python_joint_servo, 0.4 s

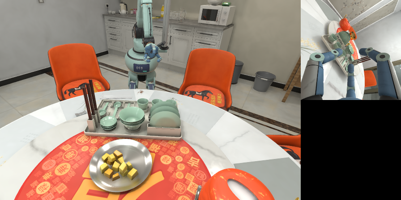R joints -11 18 139 5 -70 57, 527 89 248, 99 11 -12, 16 -85 50, 49, tips 0 -33 147, 28 16 146, -28 16 146. Torso joints 205. Base. Camera 1497 46 569, -84 2 -54, 2 100 2
arm.servo_j([-0.190, 0.310, 2.431, 0.081, -1.227, 0.987])
arm.gripper.move(0.049)
arm.move_thumb(0.000, -0.033, 0.147)
arm.move_index(0.028, 0.016, 0.146)
arm.move_middle(-0.028, 0.016, 0.146)
torso.move(0.205)
base.move(0.000, 0.000, 0.000)

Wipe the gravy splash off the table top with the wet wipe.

arm.servo_j([-0.162, 0.224, 2.414, 0.080, -1.003, 1.025])
arm.move_index(0.029, 0.016, 0.146)
